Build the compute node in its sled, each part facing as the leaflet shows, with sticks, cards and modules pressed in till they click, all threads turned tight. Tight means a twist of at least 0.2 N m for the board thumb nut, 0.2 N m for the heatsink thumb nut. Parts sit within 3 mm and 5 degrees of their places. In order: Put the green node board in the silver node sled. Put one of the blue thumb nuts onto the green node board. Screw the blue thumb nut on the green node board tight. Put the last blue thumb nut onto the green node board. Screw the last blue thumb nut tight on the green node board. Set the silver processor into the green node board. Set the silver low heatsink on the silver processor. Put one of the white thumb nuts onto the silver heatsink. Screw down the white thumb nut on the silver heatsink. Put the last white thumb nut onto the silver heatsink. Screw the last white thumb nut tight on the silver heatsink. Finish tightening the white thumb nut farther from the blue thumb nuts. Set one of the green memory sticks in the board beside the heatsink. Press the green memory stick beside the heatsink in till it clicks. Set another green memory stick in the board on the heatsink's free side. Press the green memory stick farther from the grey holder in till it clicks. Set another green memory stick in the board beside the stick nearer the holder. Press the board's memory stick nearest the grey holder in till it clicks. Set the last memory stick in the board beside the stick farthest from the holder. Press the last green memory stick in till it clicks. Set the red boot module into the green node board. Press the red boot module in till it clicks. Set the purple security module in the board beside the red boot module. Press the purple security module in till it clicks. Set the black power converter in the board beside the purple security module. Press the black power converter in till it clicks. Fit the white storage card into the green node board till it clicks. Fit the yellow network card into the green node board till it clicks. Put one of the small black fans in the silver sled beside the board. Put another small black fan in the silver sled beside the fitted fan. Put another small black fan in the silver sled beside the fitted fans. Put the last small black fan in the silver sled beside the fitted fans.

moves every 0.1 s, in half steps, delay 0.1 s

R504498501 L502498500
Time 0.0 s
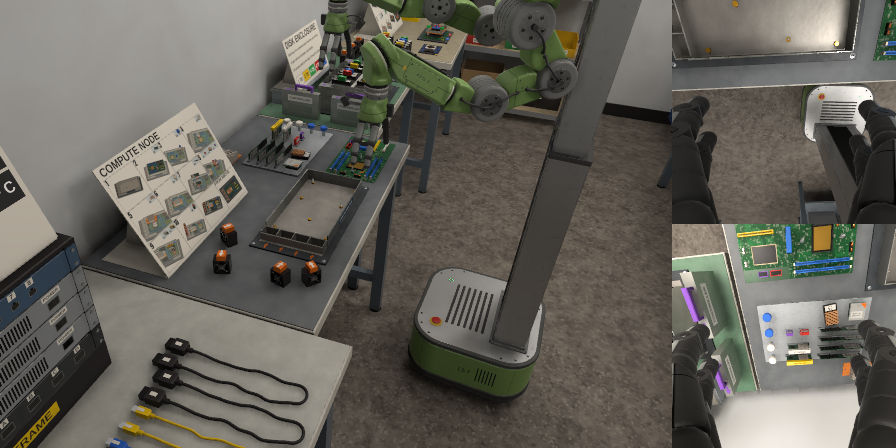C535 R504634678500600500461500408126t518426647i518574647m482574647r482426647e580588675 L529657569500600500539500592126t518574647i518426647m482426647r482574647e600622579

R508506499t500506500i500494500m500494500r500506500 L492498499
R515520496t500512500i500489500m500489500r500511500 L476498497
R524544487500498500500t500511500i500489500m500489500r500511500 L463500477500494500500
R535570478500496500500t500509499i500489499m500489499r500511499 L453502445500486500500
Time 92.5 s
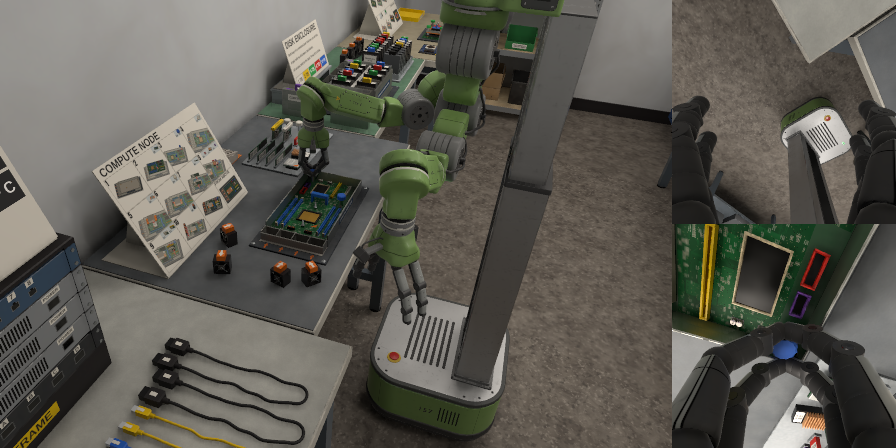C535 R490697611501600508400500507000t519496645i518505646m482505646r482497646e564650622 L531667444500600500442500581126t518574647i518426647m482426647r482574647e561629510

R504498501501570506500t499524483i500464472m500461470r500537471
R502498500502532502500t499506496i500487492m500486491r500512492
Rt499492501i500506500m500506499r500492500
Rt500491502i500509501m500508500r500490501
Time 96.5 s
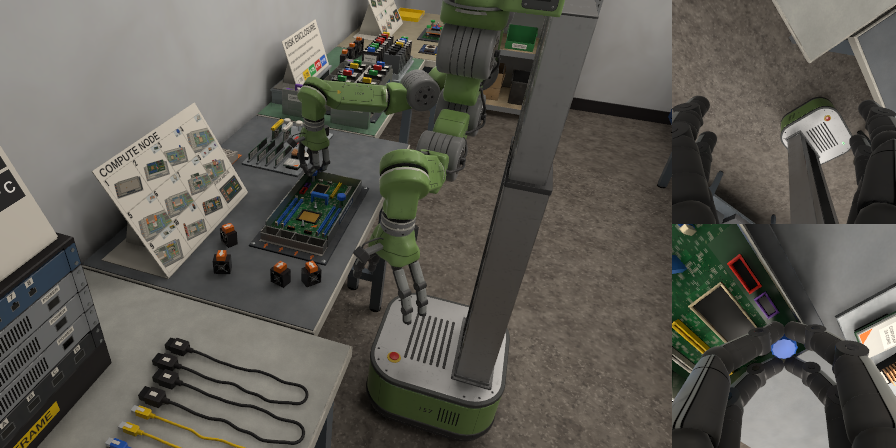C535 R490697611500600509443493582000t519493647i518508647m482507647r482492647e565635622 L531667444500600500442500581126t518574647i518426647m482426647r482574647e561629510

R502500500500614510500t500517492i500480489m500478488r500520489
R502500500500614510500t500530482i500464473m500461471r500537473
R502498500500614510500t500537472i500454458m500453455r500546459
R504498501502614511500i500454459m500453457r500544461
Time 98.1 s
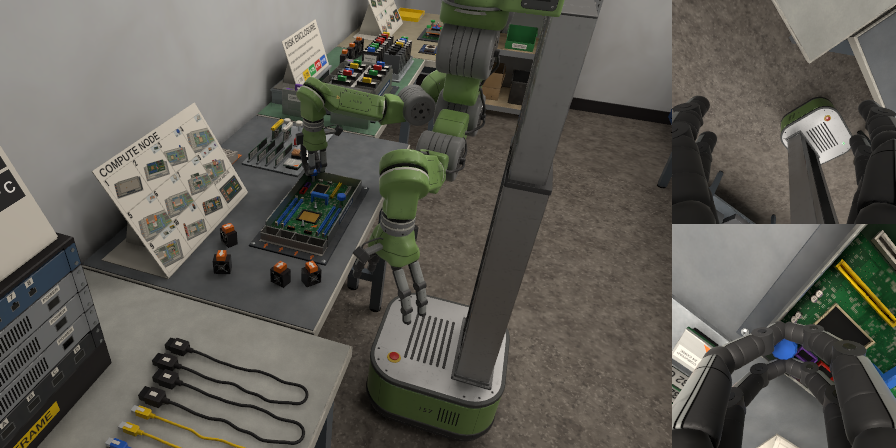C535 R490697611501600509519509402000t519497646i518505645m482505646r482496644e564647622 L531667444500600500442500582126t518574647i518426647m482426647r482574647e561629510

R504498501500614510500
R502498500500614510500
R504498501500614510500
R504498501500614510500
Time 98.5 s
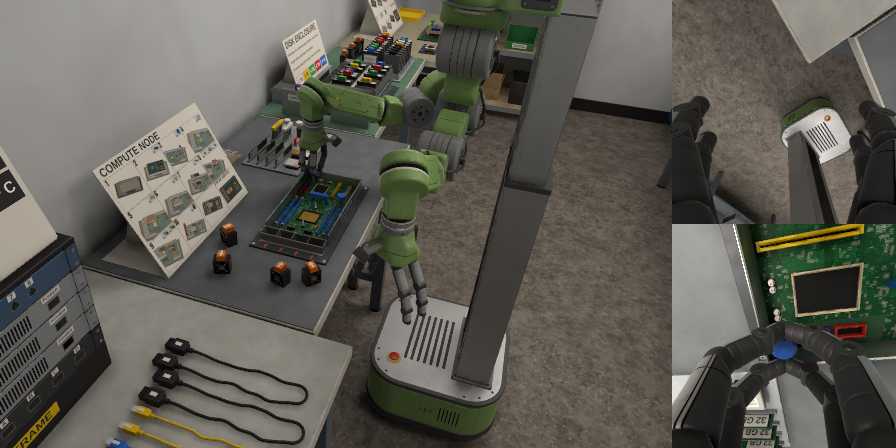C535 R490697611501600508447508416000t519497645i518505645m482505646r482496644e564648622 L531667444500600500442500582126t518574647i518426647m482426647r482574647e561629510

R504498501500614510500
R504498501502616511500t499534474
R502498500502614511500
R502498500500614510500
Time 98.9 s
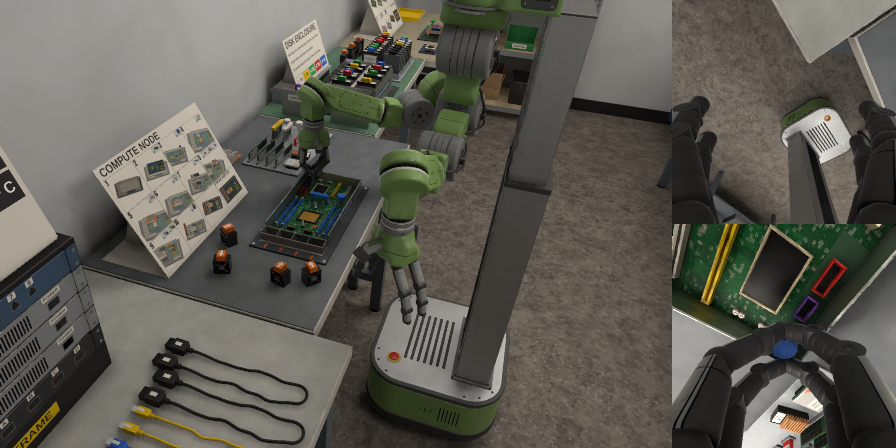C535 R490697611501600508401502486000t519497645i518505645m482505646r482496644e564650622 L531667444500600500442500582126t518574647i518426647m482426647r482574647e561629510

R504498501500606510500t500533474i500455461m500454458r500542463
R504498501501570506500t500525482i500464473m500463471r500533475
R502498500502530502500t500506495i500487492m500487491r500511493
R502498500500510500500t499491501i500506501m500506500r500492502
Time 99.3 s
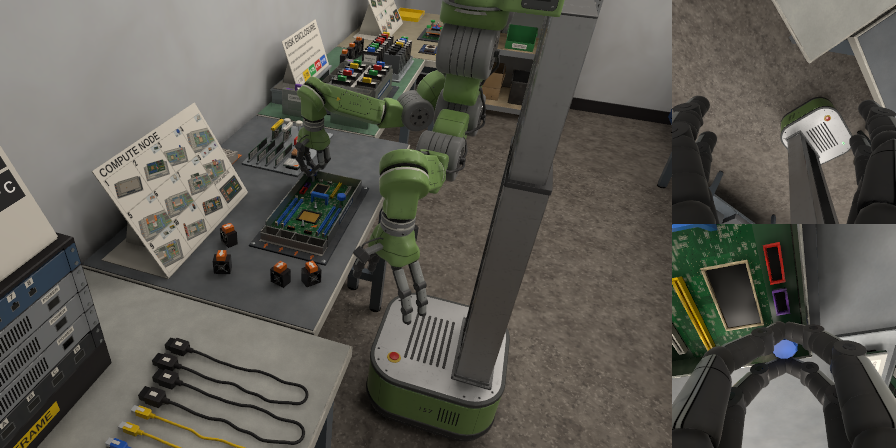C535 R490697611501600509412496548000t519496645i518505645m482506646r482496644e564651622 L531667444500600500442500581126t518574647i518426647m482426647r482574647e561629510

Rt499490501i500509501m500508500r500490502
Rm500507501
Ri500507502m500505501r500493502
R502498502500492500500i500503501r500497501
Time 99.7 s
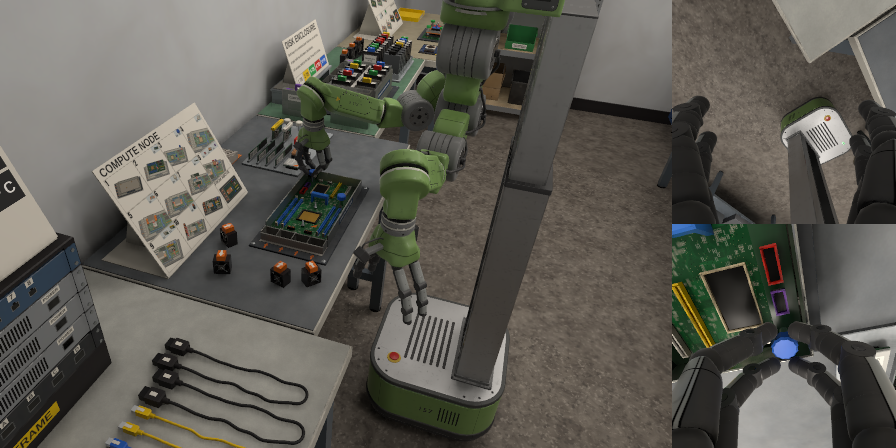C535 R490697611501600508413497549011t518486646i518513646m482512646r482488646e563651622 L531667444500600500442500581126t518574647i518426647m482426647r482574647e561629510

R502498502500452498500
R504496501499408494500
R504496501498390489500
R502498500498386489500
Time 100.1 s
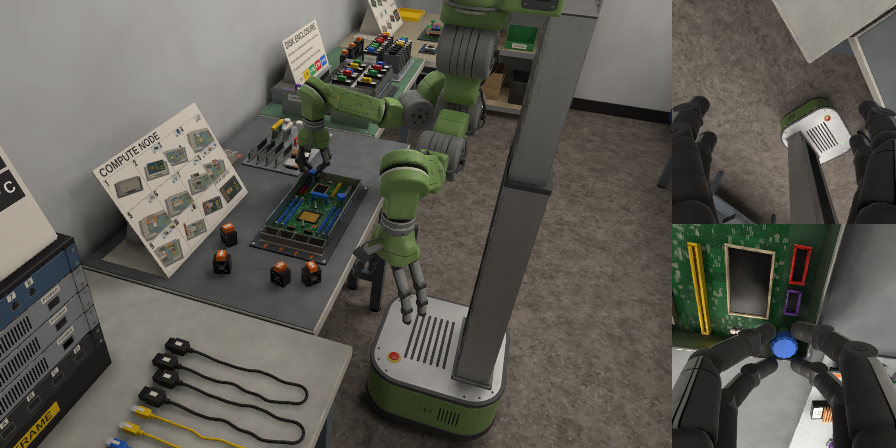C535 R490697611500600508400500505013t518486646i518514647m482514647r482486647e564650622 L531667444500600500442500581126t518574647i518426647m482426647r482574647e561629510

R502500502500386490500
R502500502500386490500
R502498500500386490500
R502498500498386491500
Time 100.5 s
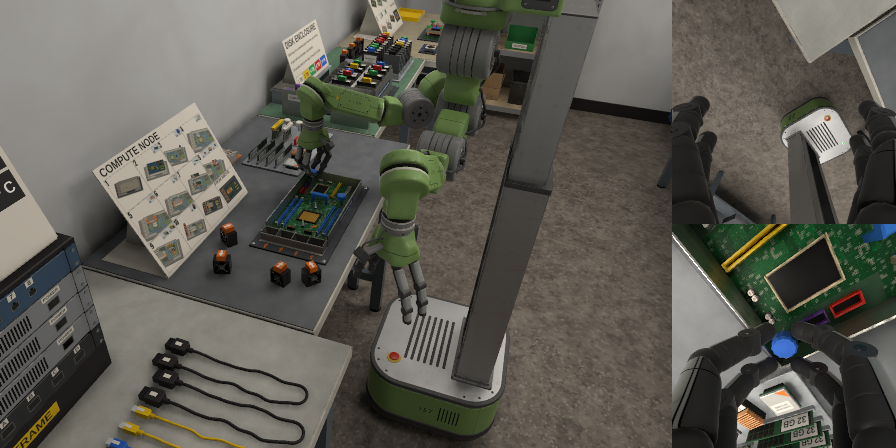C535 R490697611501600509439508421013t518486646i518514647m482514646r482486647e563649622 L531667444500600500442500581126t518574647i518426647m482426647r482574647e561629510

R504500501498386489500
R504498501500386490500
R502498500500386492500
R502500500498386491500
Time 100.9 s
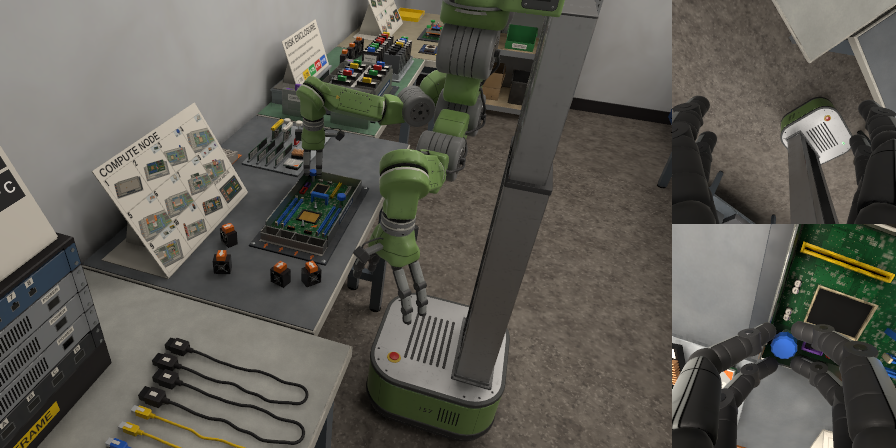C535 R490697611501600509510509401013t518486646i518514647m482514647r482486647e564647622 L531667444500600500442500581126t518574647i518426647m482426647r482574647e561629510

R502498500498386489500
R502500502500386490500
R502498502500386490500
R502498500500386492500
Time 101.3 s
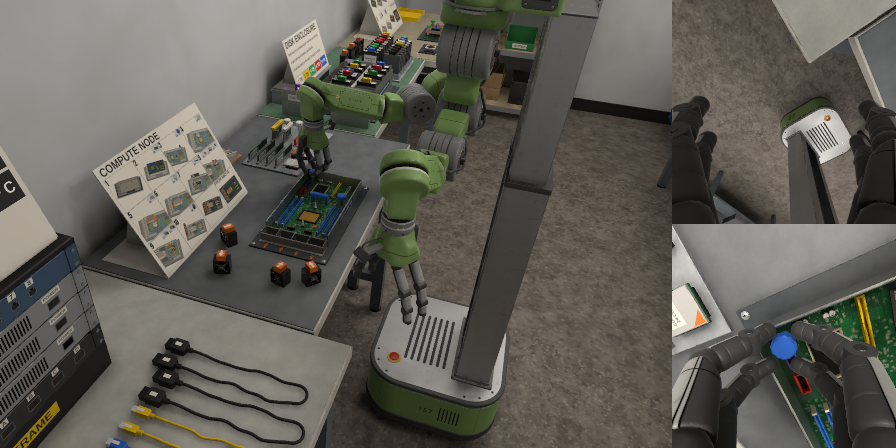C535 R490697611501600509582504443013t518486646i518514647m482514647r482486647e564645622 L531667444500600500442500581126t518574647i518426647m482426647r482574647e561629510

R504498501498388491500
R504498501498388489500
R502498500500386490500
R502500500500384492500
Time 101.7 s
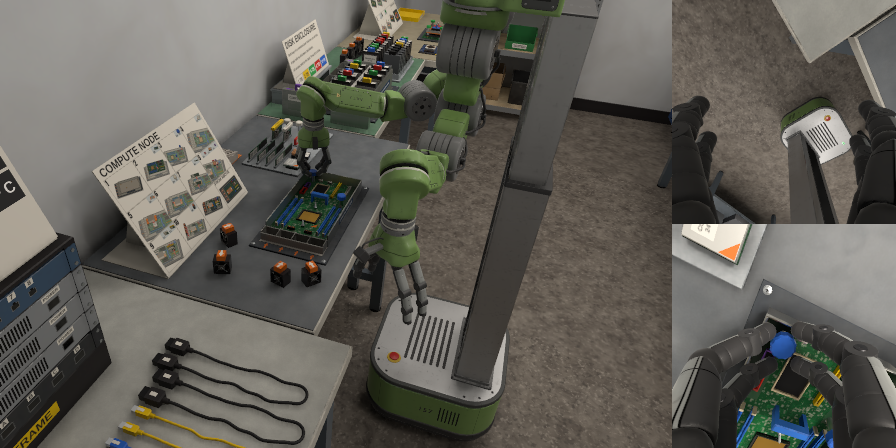C535 R490697611501600509593496535013t518486646i518514647m482514647r482486647e564642622 L531667444500600500442500581126t518574647i518426647m482426647r482574647e561629510

R502500502498386491500
R504498503498386489500
R502498500500386490500
R502500500500386492500
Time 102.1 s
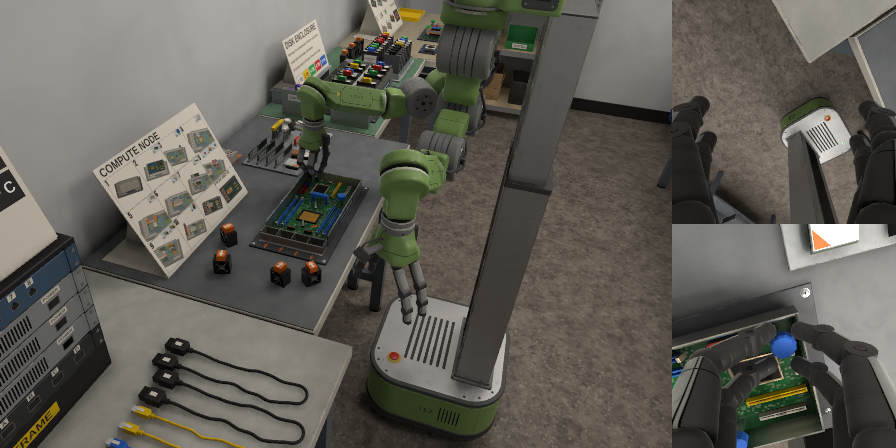C535 R490697611501600509533491594013t518486646i518514647m482514647r482486647e565640622 L531667444500600500442500581126t518574647i518426647m482426647r482574647e561629510

R504500501498388491500
R504498501498386489500t500502500i500497500m500497500r500503500
R502500502500386490500t500504500i500495500m500495500r500505500
R502502502500394492500i500495500r500505500
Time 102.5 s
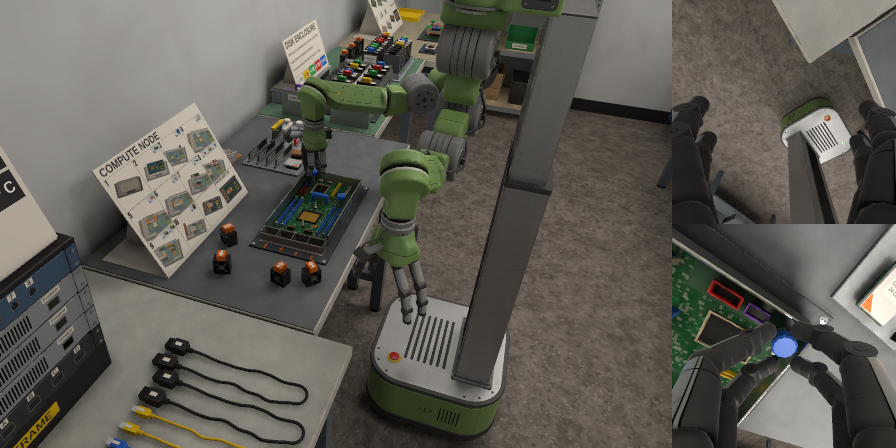C535 R490697611500600509460492591011t518487646i518513647m482513647r482487647e565638622 L531667444500600500442500581126t518574647i518426647m482426647r482574647e561629510

R502500500499430494500t500504500i500495500m500495500r500506500
R502498500498478498500t500504500i500494500m500495500r500506500
R502498500499540504500t500504500i500494500m500495500r500505500
R502500500500590508500t500504501
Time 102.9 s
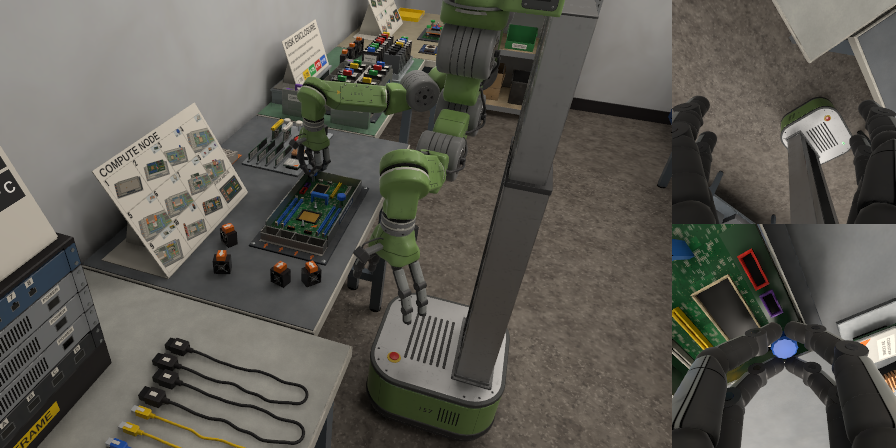C535 R490697611501600508430494571000t518492646i518508647m482508647r482493647e565636622 L531667444500600500442500582126t518574647i518426647m482426647r482574647e561629510

R502500500502610511500t500507497i500488495m500488495r500512495
R504500501500614510500t500522487i500469479m500467479r500532479
R504500501500614510500t500534476i500454461m500453461r500546461
R502500500500614510500t500536473i500452455m500451455r500547455
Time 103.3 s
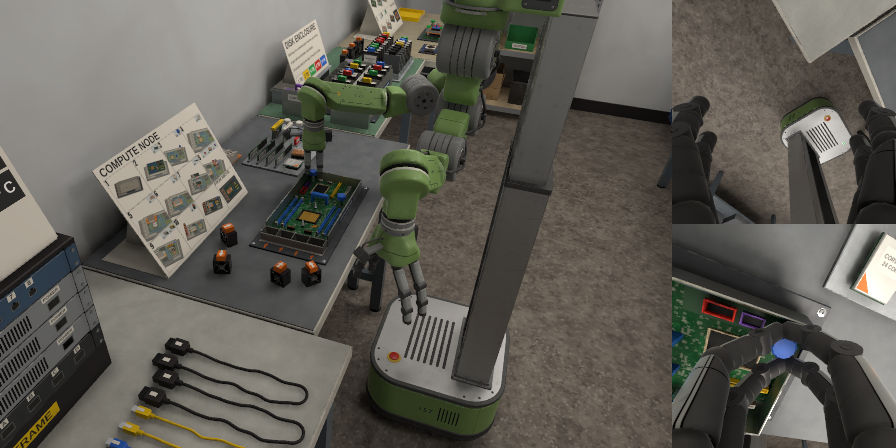C535 R490697611500600509504491600000t518494646i518504646m482506647r482496646e565639622 L531667444500600500442500582126t518574647i518426647m482426647r482574647e561629510

R502498500502614511500r500547456
R504498501502614511500i500453456
R504498501500614510500r500546457
R504498501500616510500
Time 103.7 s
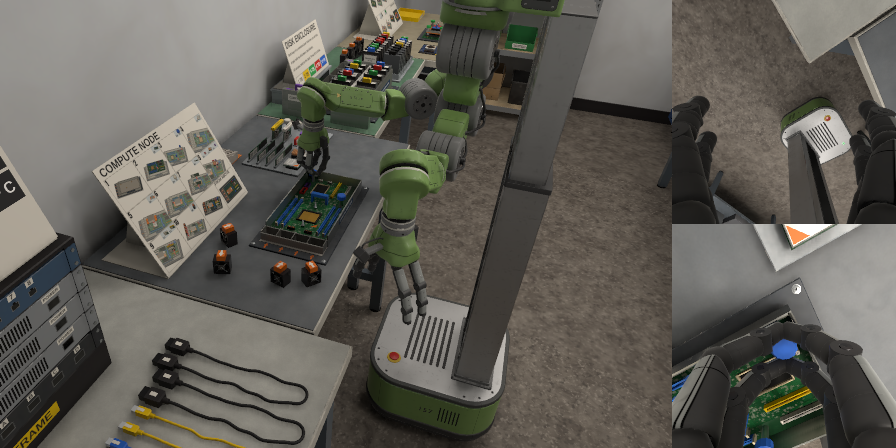C535 R490697611500600509584495553000t518495646i518504646m482505646r482497646e565642622 L531667444500600500442500582126t518574647i518426647m482426647r482574647e561629510

R504498501502614511500
R504498501502614511500
R502498500500614510500
R502498500500614510500
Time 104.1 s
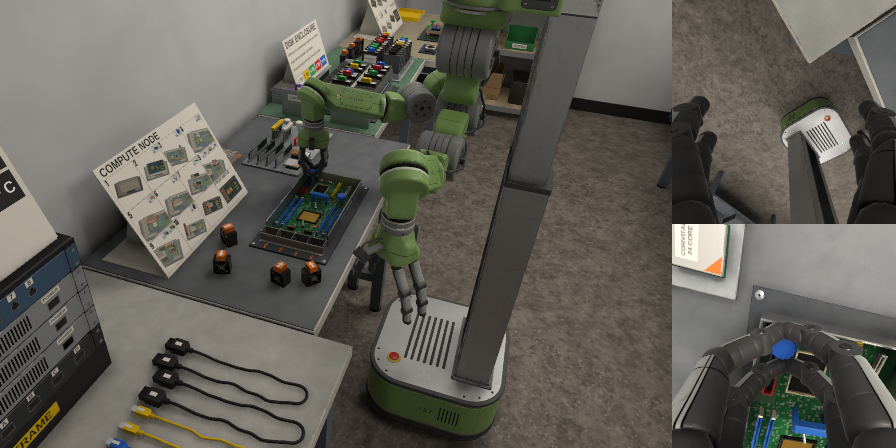C535 R490697611501600509598501481000t519495646i518504646m482505646r482497646e565644622 L531667444500600500442500582126t518574647i518426647m482426647r482574647e561629510

R502498500502614509500
R504498501502614509500
R502498500500614510500
R502498500500614510500
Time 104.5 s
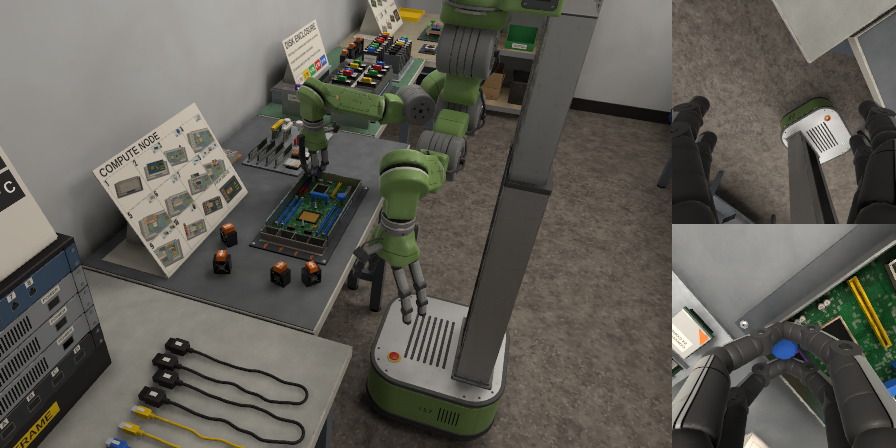C535 R490697611501600509549507413000t519495646i518504646m482505646r482497646e564646622 L531667444500600500442500581126t518574647i518426647m482426647r482574647e561629510

R504498501502614511500t500534474
R504498501502614511500
R502498500500614510500
R502498500500614510500
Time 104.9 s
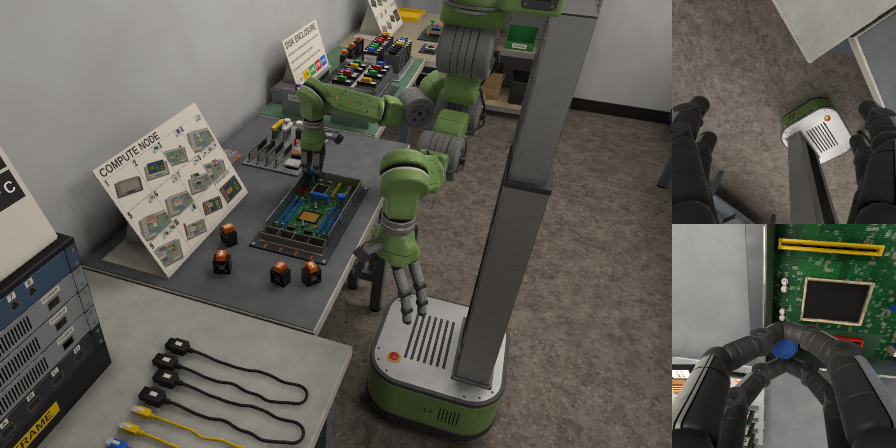C535 R490697611501600509466509406000t519496645i518504646m482505646r482497646e564648622 L531667444500600500442500582126t518574647i518426647m482426647r482574647e561629510

R504498501500614510500
R504498501502614511500
R502498500502614511500
R502498500502614511500
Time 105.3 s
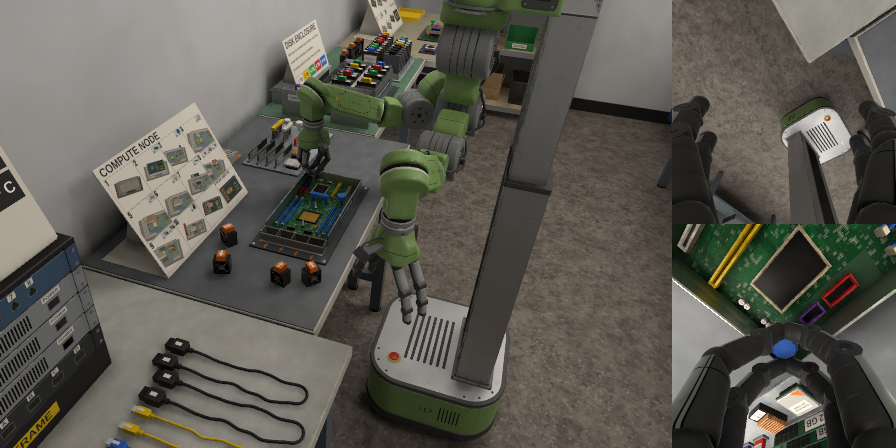C535 R490697611501600508403503475000t519496645i518504646m482505646r482497646e563650622 L531667444500600500442500581126t518574647i518426647m482426647r482574647e561629510

R504498501500616510500
R504500501500608510500i500453457m500452457r500546458
R502500500501570506500t500525483i500462471m500461470r500536471
R502498500502530502500t500506495i500487491m500486491r500512491
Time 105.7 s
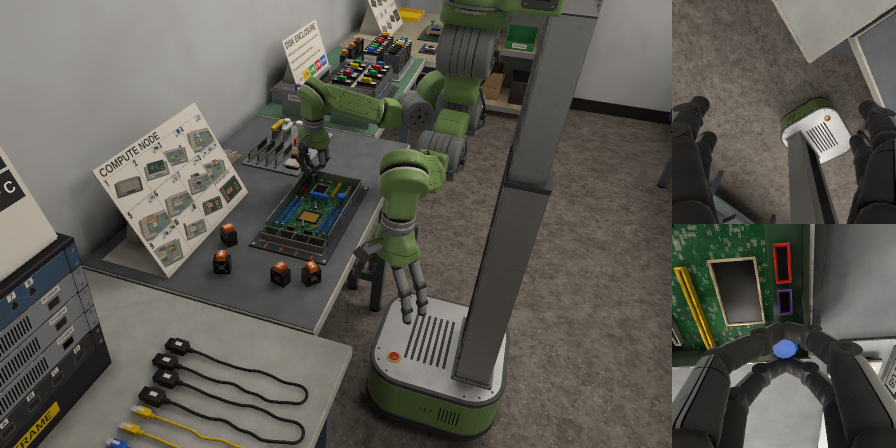C535 R490697611501600508411497546000t519496645i518504646m482505646r482497646e563651622 L531667444500600500442500581126t518574647i518426647m482426647r482574647e561629510

Rt500492501i500507500m500506500r500492500
Rt500491501i500510500m500508500r500490501
hold
R504498501500500502500i500508502r500493502
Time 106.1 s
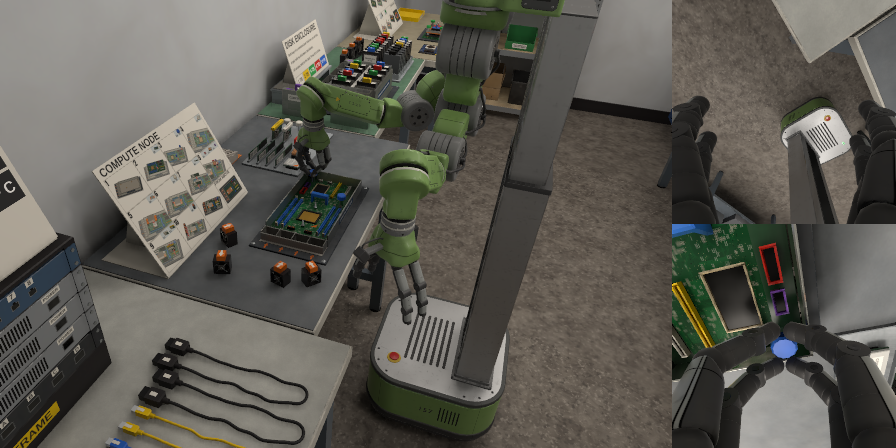C535 R490697611501600509413497549006t519488646i518510646m482511646r482490646e563651622 L531667444500600500442500581126t518574647i518426647m482426647r482574647e561629510

R504500503i500503501
R502500502r500499500
Rr500499500
R502500500500492500500r500499500
R502498500499452496500
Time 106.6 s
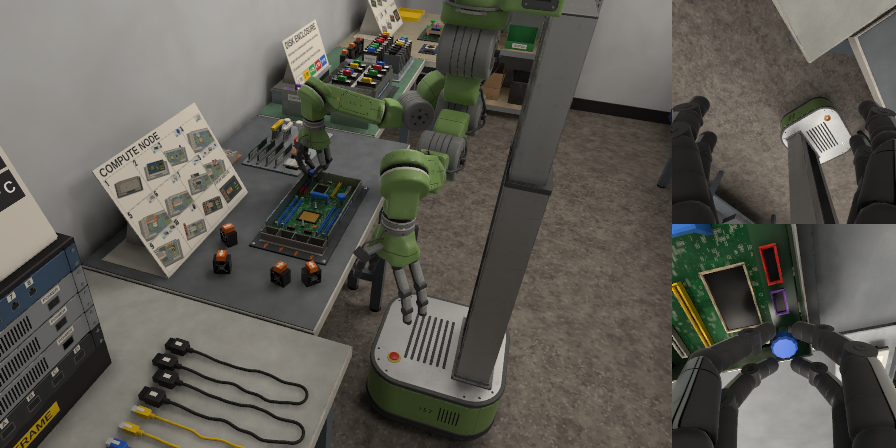C535 R490697611500600508413496549013t519486646i518515647m482514647r482487646e564651622 L531667444500600500442500581126t518574647i518426647m482426647r482574647e561629510

R502496502500410492500
R502496502500390490500
R504498501498386489500
R504498501498386489500
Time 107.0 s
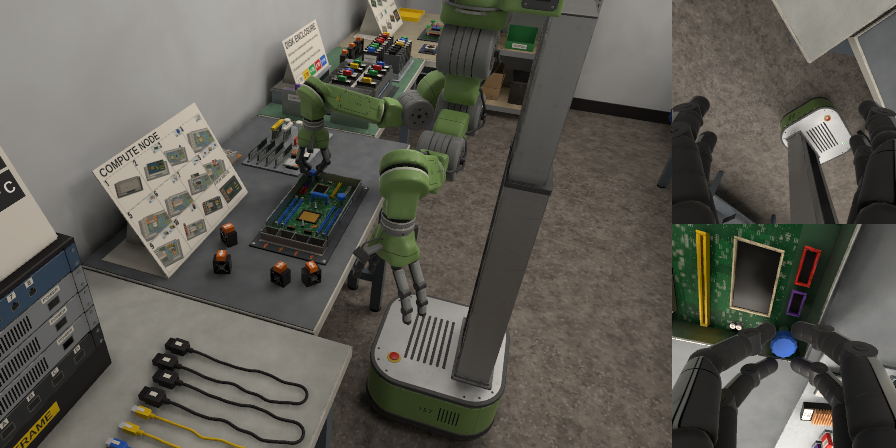C535 R490697611501600509401502484013t519486646i518515647m482514647r482486646e563650622 L531667444500600500442500582126t518574647i518426647m482426647r482574647e561629510

R502498502498386491500
R502498500500386492500
R502500500500386490500
R502500500500386490500
